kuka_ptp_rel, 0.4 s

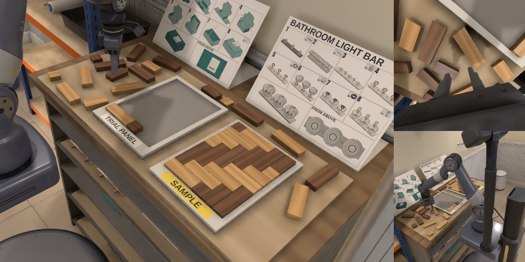R joints -16 35 89 0 56 56, 489 126 79, -1 0 -100, -63 -77 1, 43. Torso joints 526. Base. Camera -100 -798 741, 56 51 -65, 72 -69 8

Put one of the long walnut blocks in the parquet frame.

PTP_REL {A1 -7.29, A2 8.50, A3 -12.63, A4 -0.18, A5 4.27, A6 -8.78}
